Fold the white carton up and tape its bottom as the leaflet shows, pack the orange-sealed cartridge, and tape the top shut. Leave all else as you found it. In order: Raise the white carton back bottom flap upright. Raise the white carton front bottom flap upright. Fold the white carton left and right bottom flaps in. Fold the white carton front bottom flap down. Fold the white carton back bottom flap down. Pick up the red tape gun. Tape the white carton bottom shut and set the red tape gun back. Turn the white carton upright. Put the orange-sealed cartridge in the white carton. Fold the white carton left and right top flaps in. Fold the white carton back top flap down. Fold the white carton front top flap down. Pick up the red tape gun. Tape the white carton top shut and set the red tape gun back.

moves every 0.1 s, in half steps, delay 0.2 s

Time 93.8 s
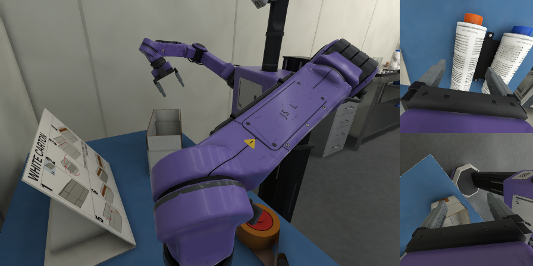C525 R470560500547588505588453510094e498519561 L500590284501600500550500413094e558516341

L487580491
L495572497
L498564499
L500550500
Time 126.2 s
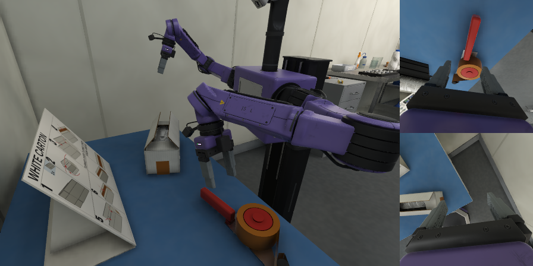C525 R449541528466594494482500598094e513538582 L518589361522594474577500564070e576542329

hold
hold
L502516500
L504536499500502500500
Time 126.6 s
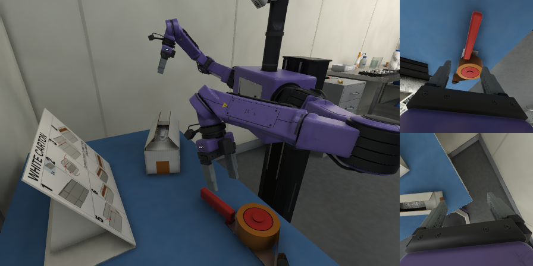C525 R449541528466594494482500598094e513538582 L518590360522594474576500565070e577542329

L506564499
L508582498
R500500500 L510590498
L510586498
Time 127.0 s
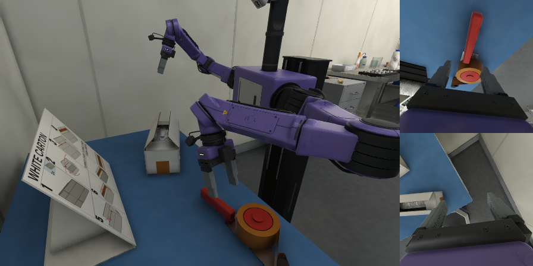C525 R449541528466594494482500598094e513538582 L519599360522594473577500564070e577545329

L509572496
L507558494
L506542492
L505530495
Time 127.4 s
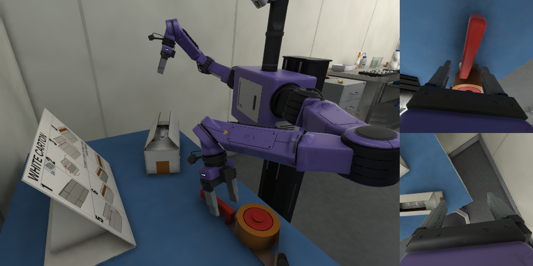C525 R449541528466594494482500598094e513538582 L521613359522594474577500564070e578548329

L503518497
L502508500
hold
hold
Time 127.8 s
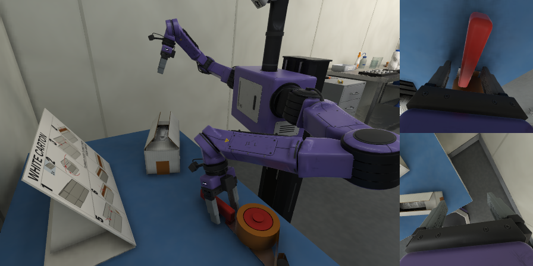C525 R449541528466594494482500598094e513538582 L521617358522594474577500564070e579549329

L500500500500502500460
L500500500500502500460
L500500500500500500460
L500500500500500500460
hold
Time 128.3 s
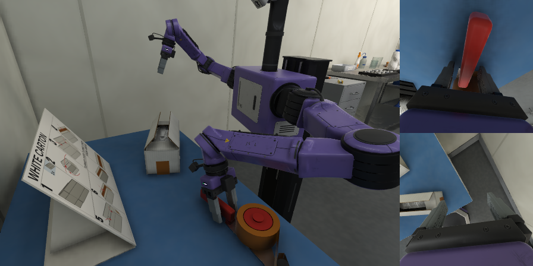C525 R449541528466594494482500598094e513538582 L521617358522594473577500563029e579549329

hold
hold
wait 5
L500488500
L500472500
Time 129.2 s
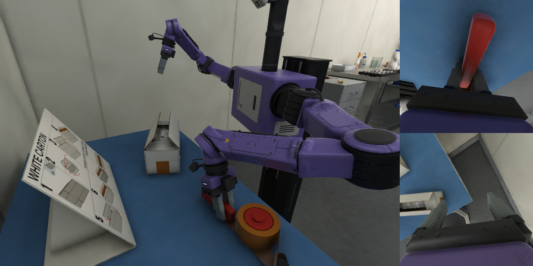C525 R449541528466594494482500598094e513538582 L521617358522594473577500563026e579549329

L500444500500498502500
L500420500499498504500
L498396500499498511500
L494380500496496517500
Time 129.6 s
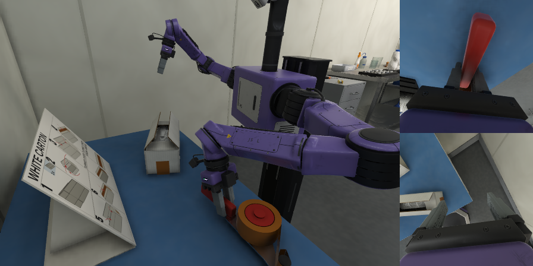C525 R449541528466594494482500598094e513538582 L521609358520595475577501564026e581548329

L494370500496494524500
L492368500497492528500
L486370503497492530500
L477376508499490527500
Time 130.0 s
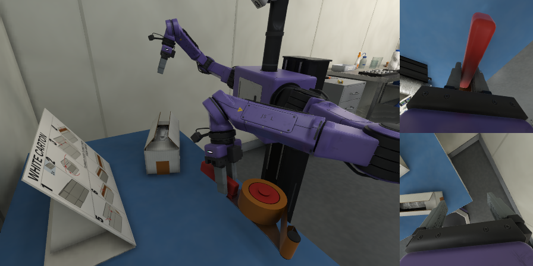C525 R449541528466594494482500598094e513538582 L520588358508596474574512567026e587545329

L454394520501488527500
L430414532504486524500e438458501
L406434545505484521500e413454506
L392444552509482520500e398454514
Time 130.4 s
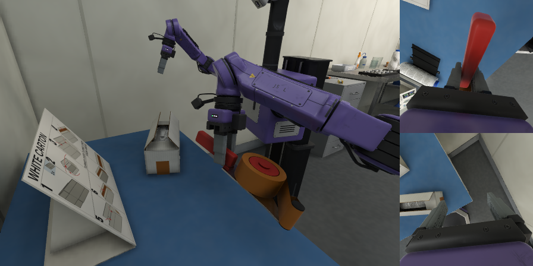C525 R449541528466594494482500598094e513538582 L513569361493597475565523572026e583540329

L384450556509480520500e394456521
L383452559509480520500
L383452559509482520500
L382452557509482520500
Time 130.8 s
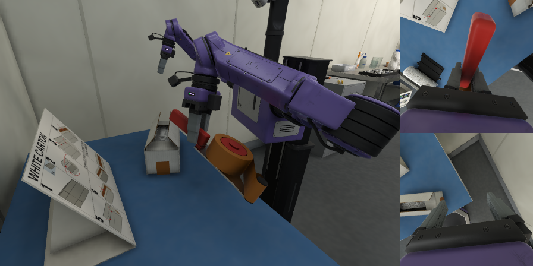C525 R449541528466594494482500598094e513538582 L494560370484597480553526581026e566533332

L382452557509482520500
L382452557509480520500
L382452557510482522500e413480555
L382450557512480522500e414484561
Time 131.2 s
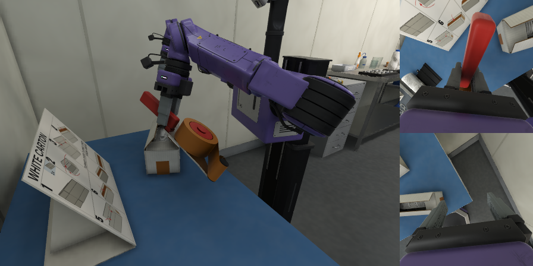C525 R449541528466594494482500598094e513538582 L470551381473595484538526589026e549526340

L382452557511482520500
L382452557511480520500
L382450557509480520500
L384450556510480522500
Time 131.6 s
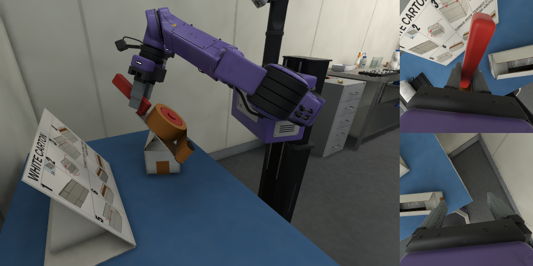C525 R449541528466594494482500598094e513538582 L452544390465593487526524594026e535523351

L390450555509482520500e437488592
L397454551509484520500
L417464540506486515500
L441474527505490511500
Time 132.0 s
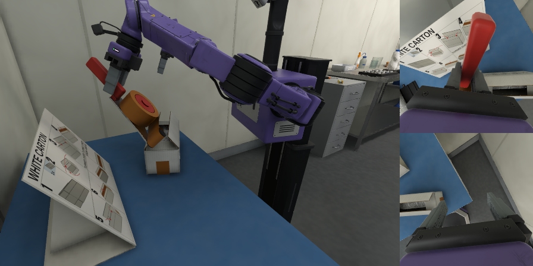C525 R449541528466594494482500598094e513538582 L432536400455589488513520597026e523521367

L470484514
L489490505501498504500
hold
hold
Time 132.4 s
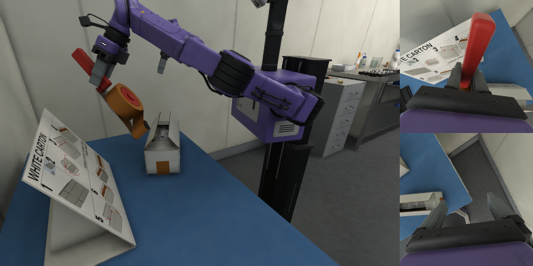C525 R448542528466594494482500598094e513538582 L424533403451586487507518598026e520520375

hold
B499500499
B495500490
B486500473
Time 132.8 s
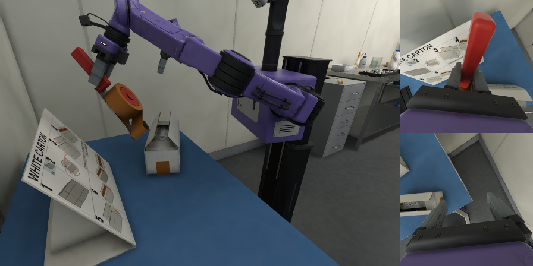C525 R449542528466594494482500598094e513538582 L424533403451586487507519598026e520520375

R505498505 L505494505 B476501454
L509492512500500498500 B469502440
R511496510 B467502435
B468502439
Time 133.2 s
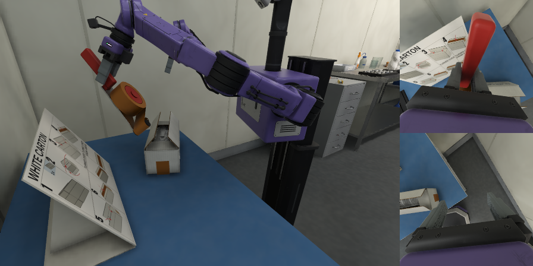C525 R469542548466594499496500600094e535538591 L427533428450586494521518596026e518520385

B473501450
L498500490 B482501466
B492500485
R493502496 L496500493
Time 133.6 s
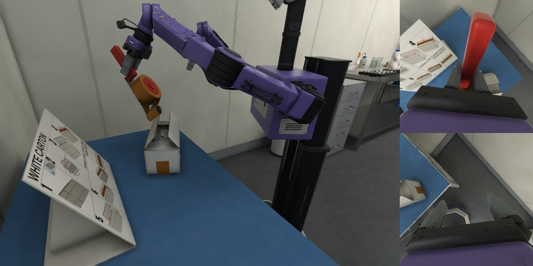C525 R490541564466594503509500600094e566538599 L434532450449586500532519593026e518519398

hold
L499500496
hold
hold
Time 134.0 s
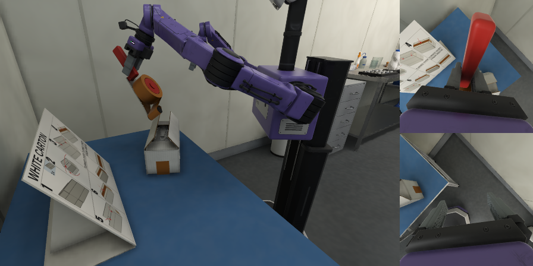C525 R489542563466594503509500600094e566538599 L433533450450587501533518593026e518519398

hold
hold
hold
hold
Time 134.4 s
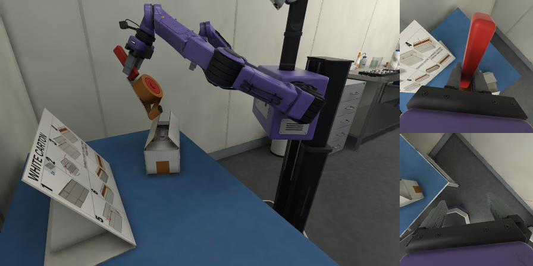C525 R490542564466594503509500600094e566538599 L433533450450586501533518593026e518519398

hold
hold
hold
Re508488500
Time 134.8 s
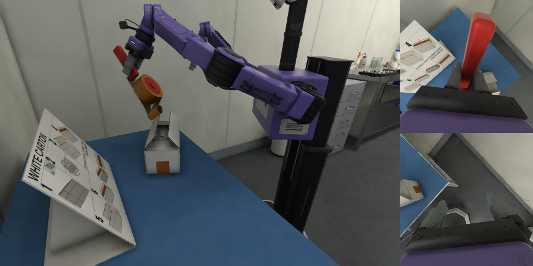C525 R490542564466594503509500600094e566538599 L433533450450586501533518593026e518519398

hold
Re515480500
hold
Re513486501
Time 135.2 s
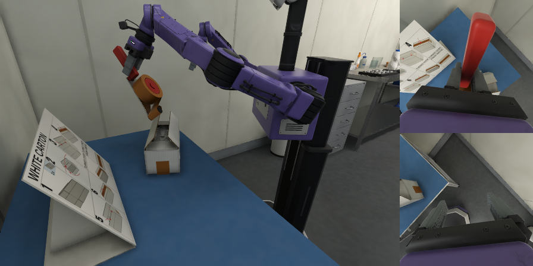C525 R490542564466594503509500600094e568536599 L433533450450586501533518593026e518520398

hold
hold
hold
hold
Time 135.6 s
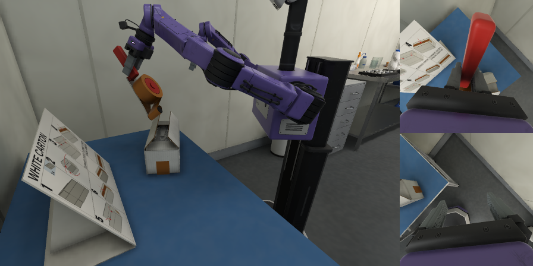C525 R490542564466594503509500600094e569535599 L433533450450586501533518593026e518519398

R497502486499496502500 L509492494503496503500
R492506467498490507500 L517488485508492508500
R484514436495482512500 L529478470517486518500
R479520410492474518500 L542470456525482527500
R474524389491468521500 L552464445531478533500
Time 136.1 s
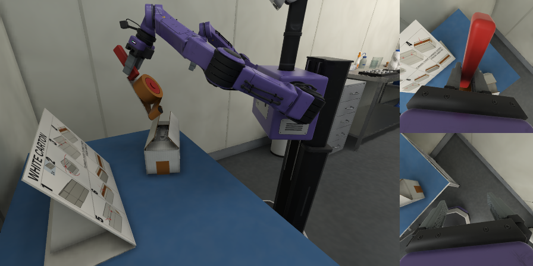C525 R489542561464593501506501600094e569535599 L434532449446584502529517594026e519519391

R469526380490466525500 L559462441534474535500
R468526374488464526500 L561460439536474536500e556520387
R468528374488462526500 L563458441536474536500e559524398
R469528372488462526500 L563458439537472538500e561528408
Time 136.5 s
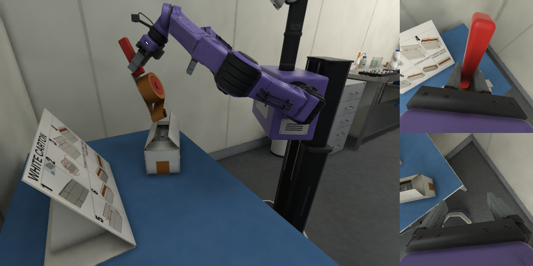C525 R484547542454588489487506599094e565535598 L443526439429570508514503599026e528521370

R469528372488462526500 L563456439537472538500
R469526372486462526500e452516483 L559458440534474537500
R470526374486462526500 L554460445531476533500
R472526373486462526500 L542470456525480525500
